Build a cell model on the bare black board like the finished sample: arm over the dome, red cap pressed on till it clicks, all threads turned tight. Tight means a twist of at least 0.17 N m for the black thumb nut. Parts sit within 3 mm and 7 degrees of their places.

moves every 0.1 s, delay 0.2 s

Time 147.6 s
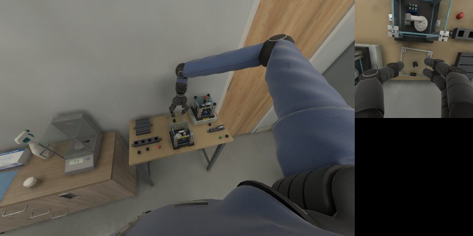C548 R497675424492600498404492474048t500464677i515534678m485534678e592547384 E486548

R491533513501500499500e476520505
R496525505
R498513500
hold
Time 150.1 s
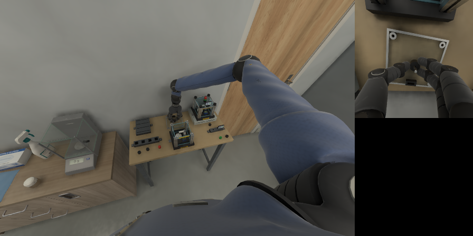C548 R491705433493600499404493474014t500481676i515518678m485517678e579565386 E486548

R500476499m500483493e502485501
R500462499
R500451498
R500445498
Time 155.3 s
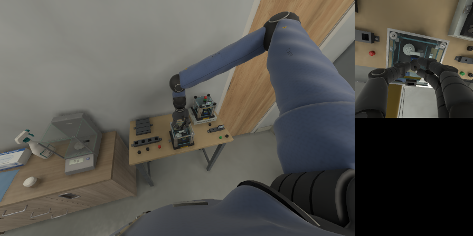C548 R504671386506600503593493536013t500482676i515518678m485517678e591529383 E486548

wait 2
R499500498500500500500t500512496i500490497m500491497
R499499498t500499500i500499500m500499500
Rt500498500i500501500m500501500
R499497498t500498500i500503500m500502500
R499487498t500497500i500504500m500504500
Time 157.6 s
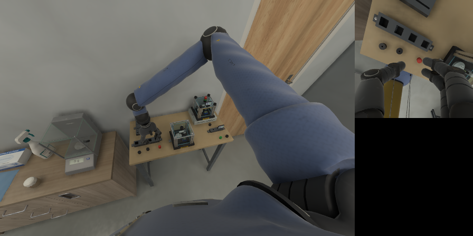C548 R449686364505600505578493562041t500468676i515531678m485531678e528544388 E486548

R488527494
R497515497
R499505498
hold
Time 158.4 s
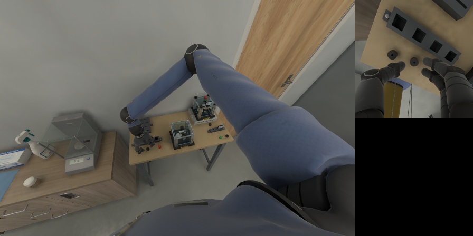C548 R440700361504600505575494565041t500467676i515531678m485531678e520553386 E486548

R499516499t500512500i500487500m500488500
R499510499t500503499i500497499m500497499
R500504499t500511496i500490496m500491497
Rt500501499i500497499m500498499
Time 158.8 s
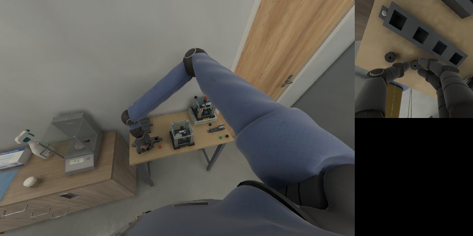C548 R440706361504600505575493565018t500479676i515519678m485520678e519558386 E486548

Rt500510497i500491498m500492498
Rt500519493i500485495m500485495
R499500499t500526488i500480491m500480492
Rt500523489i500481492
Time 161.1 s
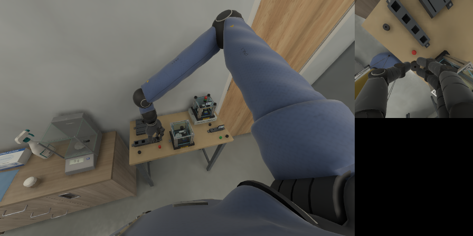C548 R467669363502600508550492586012t500482675i515516678m485517677e553522387 E486548

R546484504500484499500
R541494504500486498500e545492493
R534505503500488498500e534500495
R519513501500493499500e520509499
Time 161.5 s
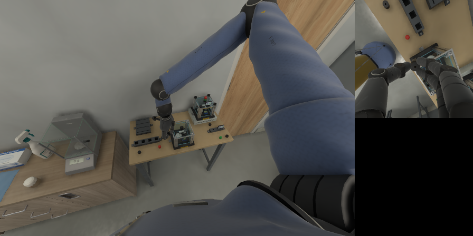C548 R486661366500600509528491596012t500482675i515516678m485517677e574516384 E486548

R508517500500497499500
R501511499
hold
R499499498500500500500
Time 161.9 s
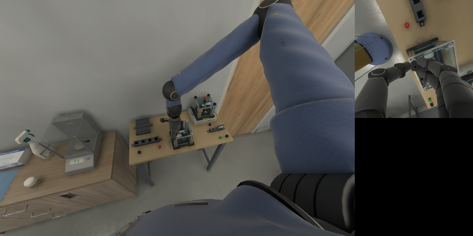C548 R494667367501600509519491598012t500482675i515516678m485517677e577520384 E486548

hold
hold
hold
hold
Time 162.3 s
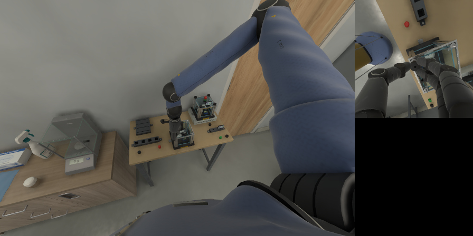C548 R494667367501600509519491598012t500482675i515516678m485517677e578520384 E486548

R498500498
R497502498
R498503499
R500503499
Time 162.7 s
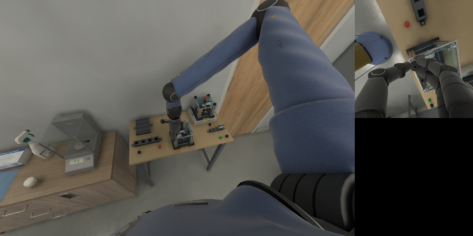C548 R494668367501600509519491598012t500482675i515516678m485517677e577520384 E486548

R500504499
R499504498
hold
R499499499
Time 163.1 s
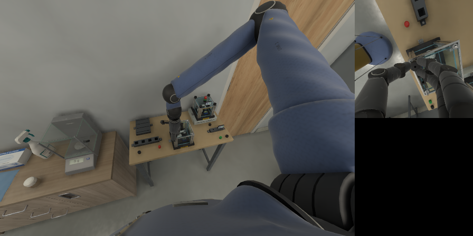C548 R494670367501600509519491598012t500482675i515516678m485517677e577522385 E486548

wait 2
Rt500515494m500487495
hold
Rt500518492i500485494m500485494
R499500499t500522489i500482492m500481492
R499501498t500523489
R499502498
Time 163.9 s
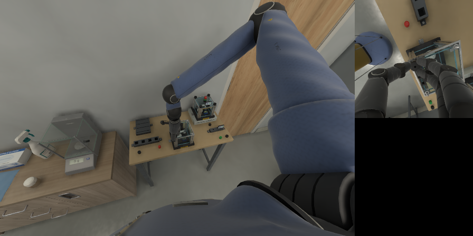C548 R494670367501600509519491598012t500482675i515516677m485517677e577522385 E486548

R499501499499503500500i500481492m500480492
R498500499499520500500e510522502
R497500499500538500500
R497500500500547500500
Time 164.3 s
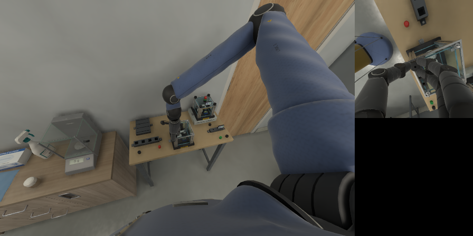C548 R494671367502600508530492595011t500483675i515515677m485517677e578526386 E486548

R497500500500549500500
R497500500501549500500
R498500500501550500500e503511501
R498500500500552500500
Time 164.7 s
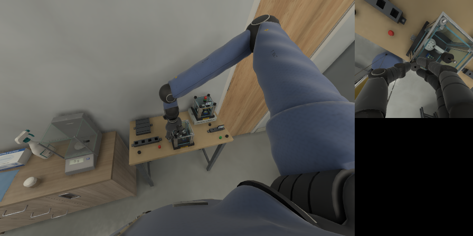C548 R493671367506600505584493554011t500483675i515515677m485517677e578532386 E486548

R498500501500553500500
R499500501500553500500e510513499
R499500500500552501500e512507498
R499500500500549501500e512502498
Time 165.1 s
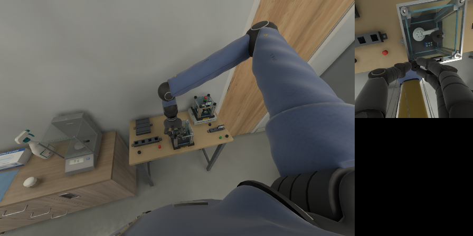C548 R493671368507600499598493481011t500483675i515515677m485517677e580536386 E486548

R500500500500550500500
R500500500500552500500
R500500500501553500500e520515496
R500500499501553500500
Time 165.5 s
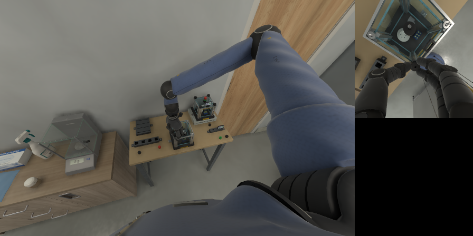C548 R493672369504600495559493420011t500483675i515515677m485517677e586539386 E486548

R500500499500553501500e522514494
R500500499500552501500
R500500498500551501500e520512495
R500500498500549500500
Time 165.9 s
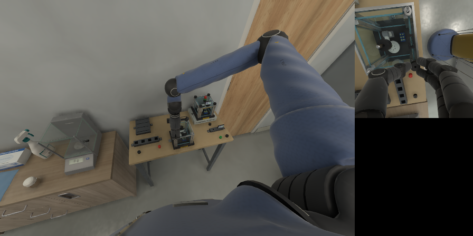C548 R494669369498600494487494401011t500483675i515515677m485517677e593542384 E486548

R500500498500549500500
R500500497500549500500
R500500497500549501500e513510496
R499500497501548501500
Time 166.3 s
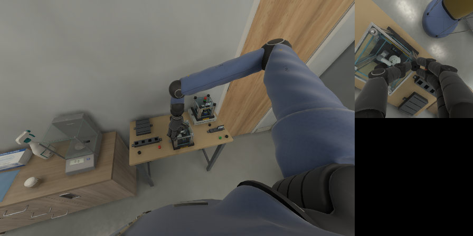C548 R495672369494600496425493434011t500483675i515515677m485517677e599549382 E486548

R499500497500548500500
R499500497500547500500e505508499
R498500496500547500500
R498500496500546500500
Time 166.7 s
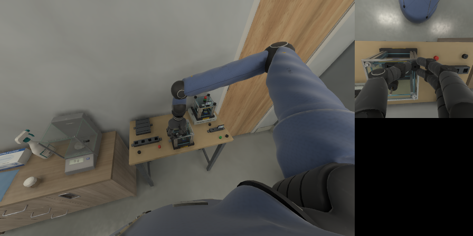C548 R495671368492600501400492498011t500483675i515515677m485517677e602551381 E486548

R498500497500546500500t500522490i500483493m500481492e499506501
R498500497500546500500
R498500497500535500500
R498500498500517500500
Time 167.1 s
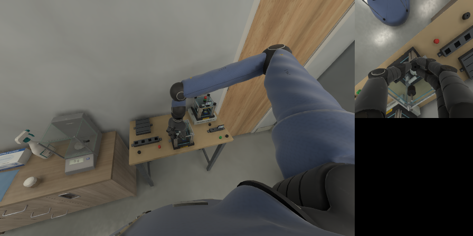C548 R494671367494600505421492561011t500483675i515515677m485517677e600553382 E486548

hold
R499500498
hold
Rt500511496i500491497m500490497
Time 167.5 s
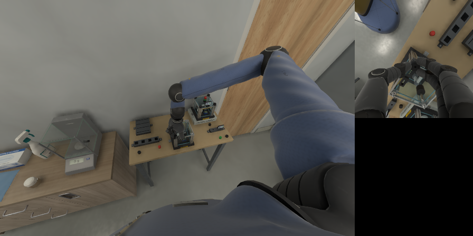C548 R494671367494600506431492572011t500483675i515515677m485517677e599554382 E486548

R499499498t500499500i500499500m500499500
R499498499500490500500t500499500i500501500m500501500
R499497500500472499500t500498500i500503500m500503500
R499497500500459499500t500498500i500504500m500504500
R498498501500454499500t500496500i500507500m500505500
R499498500500453499500t500495500e502490500
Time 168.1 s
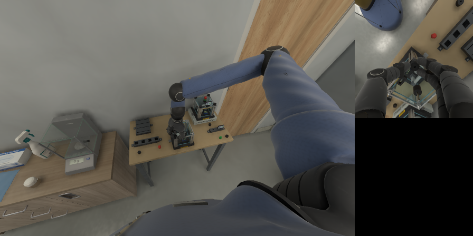C548 R494671367494600505415492552017t500479676i515518678m485519678e600554382 E486548

R499498500500454500500t500495500
R499498500500453500500t500498500
R499499500500452500500m500501500e499491500
R499499499500452499500
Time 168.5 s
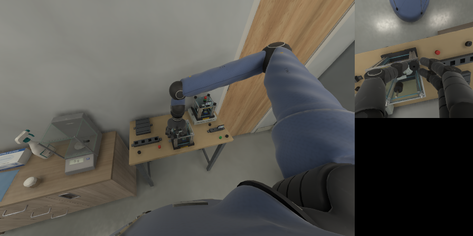C548 R494670368493600500401493487028t500473676i515524678m485524678e600550382 E486548

R499498500500451499500
R498499500500451500500e494492502
R498499500500451500500
R498499499500451500500
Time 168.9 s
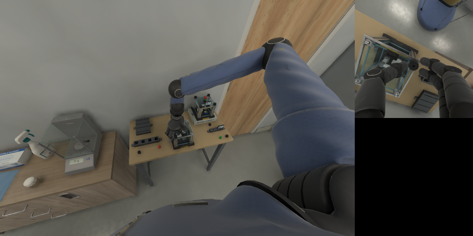C548 R494670368496600496434494425029t500473676i515524678m485524678e597546383 E486548

R499500498500450499500
R499498499501449500500e487490502
R498498499501449500500
R498498498500449500500e486489502
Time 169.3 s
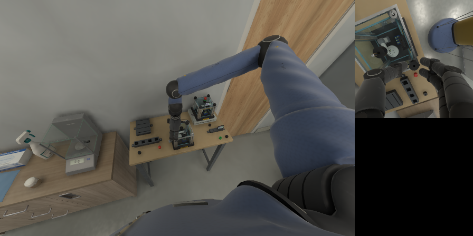C548 R494672368500600495501495400029t500473676i515524678m485524678e591543384 E486548

R498497498500448499500
R498499498500448499500e485489503
R498499498500448500500
R498498498500448500500e490489501
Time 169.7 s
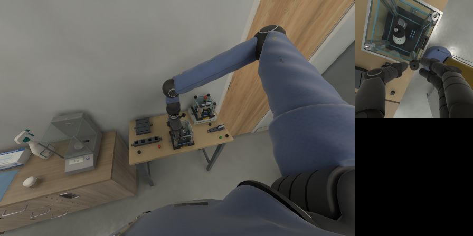C548 R493670368504600497569495428029t500473676i515524678m485524678e584536386 E486548

R500499497500448500500
R500498498501449500500
R500499497501449500500e496490500
R499499497500450499500
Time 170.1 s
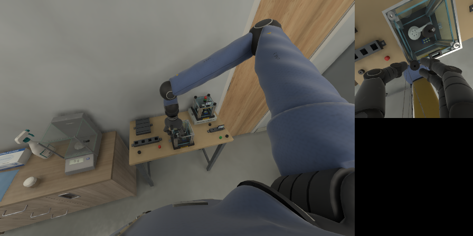C548 R493670368505600501600495496029t500473676i515524678m485524678e581532386 E486548

R499498498500450499500
R500499498500452500500e504494498
R500499498500452500500
R501499498500452500500
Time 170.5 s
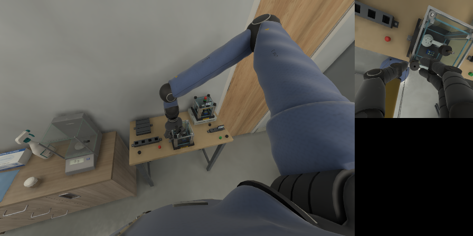C548 R494671367504600505577493564029t500473676i515524678m485524678e579529386 E486548

R501499498500452500500e509494497
R500498499500465500500
R499498498500483500500
hold
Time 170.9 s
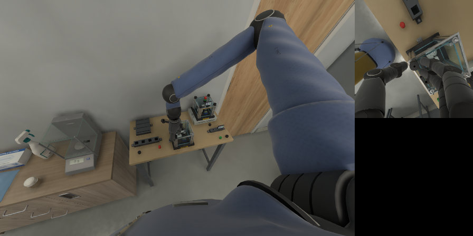C548 R494671367500600507519493598029t500473676i515524678m485524678e580525385 E486548

hold
hold
R500500498t500508500i500491500m500491500
R500501497t500502500i500498500m500498500
R500501497500501500500t500510497i500492498m500492498
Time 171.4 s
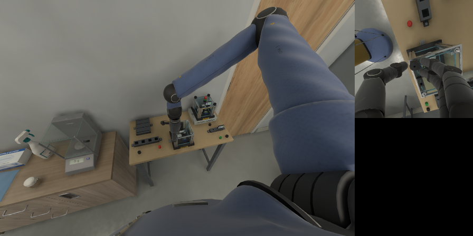C548 R494670367500600507511493599028t500474676i515524678m485524678e580525385 E486548

R499500498500502500500t500504500i500495500m500495500
R499499499500502500500t500503501i500501500m500496500
R499499499500505500500t500503499i500496499m500497499e505506500
R498499498500520500500t500514493i500488495m500489495e508522501
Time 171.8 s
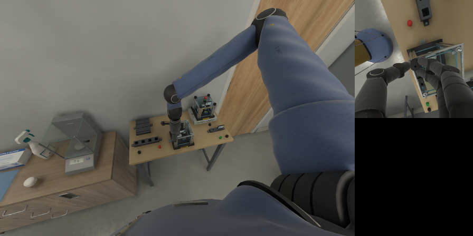C548 R494671367500600507513493599016t500480676i515519678m485518678e580526385 E486548

R497500499500537500500t500523488i500480492m500482492
R497500499500546500500t500523489i500481492m500482492
R497498500501548500500t500523489i500480492m500481492
R497498500500548500500
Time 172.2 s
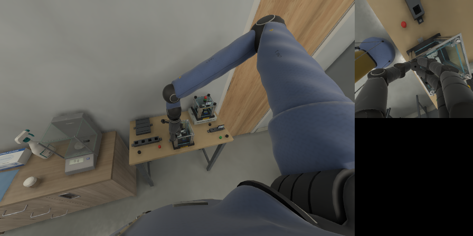C548 R493671367502600506548494588012t500482675i515517677m485516677e581532386 E486548

R498499500500550500500
R498498500500550500500e501508500
R498498501500550500500e501498500
R498499501500549500500
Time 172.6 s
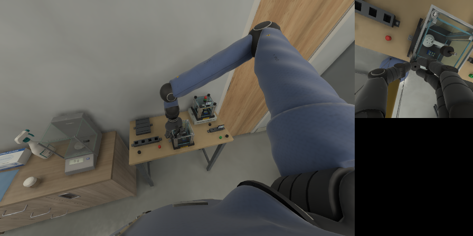C548 R493671367505600503594494534011t500483675i515517677m485516677e581536386 E486548

R499498500501549500500e508506499
R499498500500551500500
R500499501500553500500
R500498500500553500500e516513497
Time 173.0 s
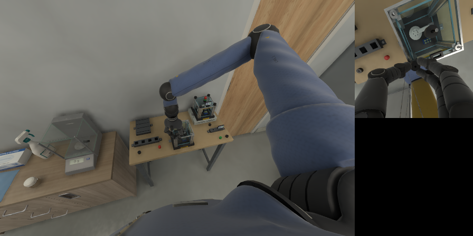C548 R493671368505600499593495463011t500483675i515517677m485516677e583538386 E486548

R500498500501553500500
R500499500500551501500e519512495
R500499499500550501500
R501498499500550500500
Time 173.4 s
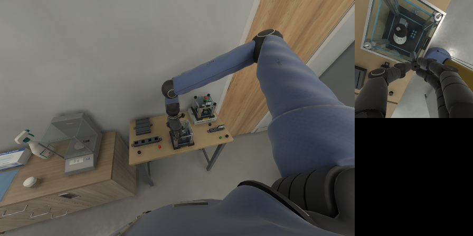C548 R493671368502600496540495409011t500483675i515517677m485516677e590543385 E486548

R500499499500551500500e518510496
R500499498500551500500
R500499498501550500500
R500498498501550500500
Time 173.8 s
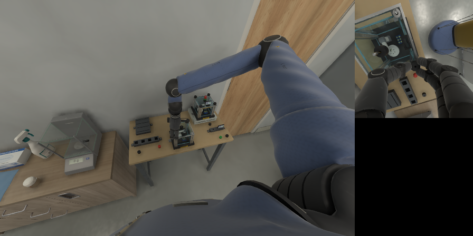C548 R494672369498600495468494405011t500483675i515517677m485516677e596548383 E486548

R500498498500549501500e514508496
R500499497500548501500
R499498497500547500500
R499498497500547500500e506506498
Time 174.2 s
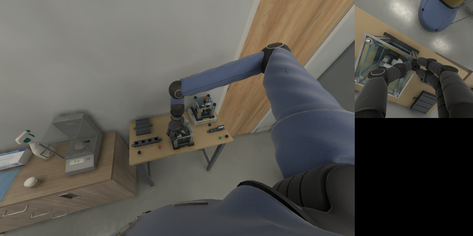C548 R495671368494600498413494450011t500483675i515517677m485516677e600551381 E486548

R499498497500546500500
R499498497500546500500
R498498497500546500500e500505500
R498498497500547500500
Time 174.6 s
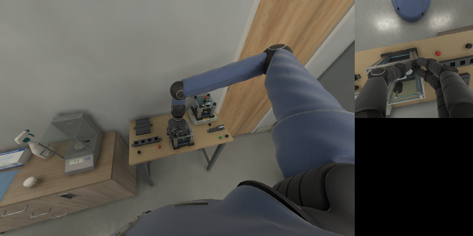C548 R495671368493600502402493516011t500483675i515516677m485516677e601554381 E486548

R498498497501536500500
R498498498501518500500
R499498499500505500500
R499498499
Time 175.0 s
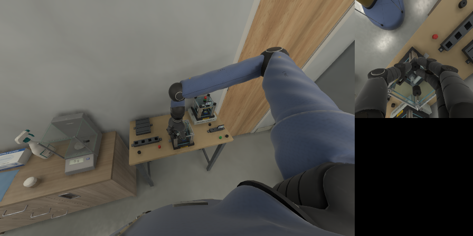C548 R495671367495600505426493567011t500483675i515516677m485516677e599555382 E486548

hold
Rt500512495i500490496m500490496e503495500
R499497499t500501500i500499500m500499500e501490500
R499496499500491500500t500499500i500501500m500501500e499482501
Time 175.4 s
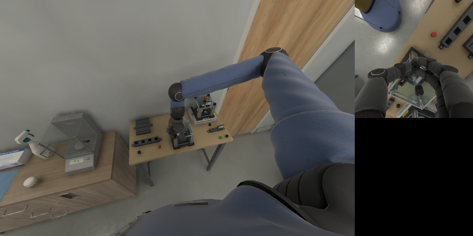C548 R495671367495600505427493568011t500483675i515516677m485516677e599554382 E486548

R498497499500475500500t500498500i500503500m500503500e500483500
R498497500500463500500t500498499i500503499m500504499
R499496500500458500500t500498499i500503500m500503500
R500498501500455500500m500502500e505493498
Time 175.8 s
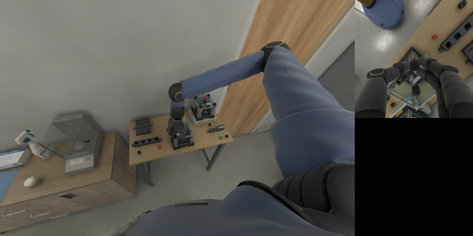C548 R494671367494600504413493550018t500478676i515519677m485519677e599549382 E486548

R499499500500454500500
R499499500500453500500i500502500m500502500
R499499499500452500500e498493500
R499498500501452500500m500501500
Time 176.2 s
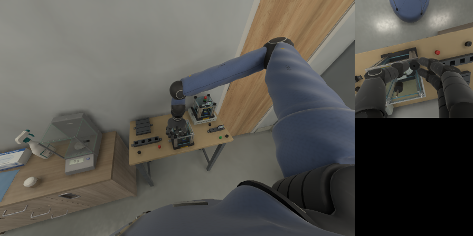C548 R494670368493600500401493486022t500477675i515521677m485521677e599546382 E486548

R498498500501453500500i500501500
R498499499500454499500
R498499499500454499500t500499501i500501500m500501500
R498499499500453500500t500498502m500502501
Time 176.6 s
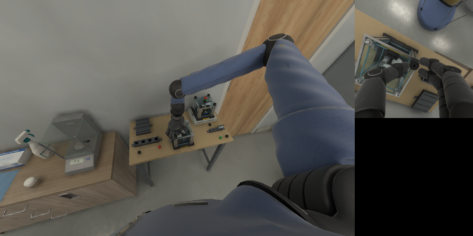C548 R494670368495600497433494426023t500477675i515523677m485522677e596543383 E486548

R499499499500451500500i500501501
R499498499500450499500t500498501
R498498499501450499500
R498498499501449500500
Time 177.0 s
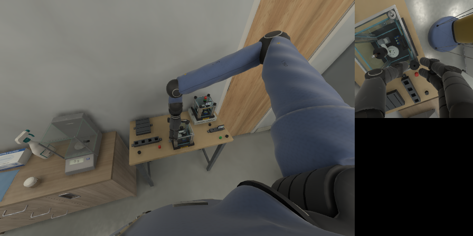C548 R494671368499600495497495400027t500475677i515524678m485524678e591541384 E486548

R498499498500448500500e487489502
R498499497500448499500
R498498498500447499500
R499498498500447500500e491489501
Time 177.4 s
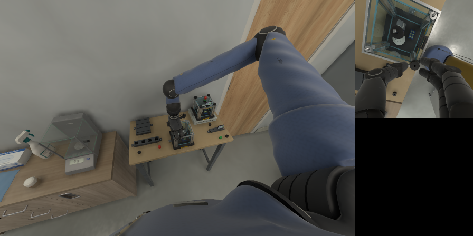C548 R493670368503600496566495425028t500474677i515524678m485524678e584535385 E486548

R500499497500448500500
R499499497500449500500
R499499497500449500500e493491499
R499498498500450500500
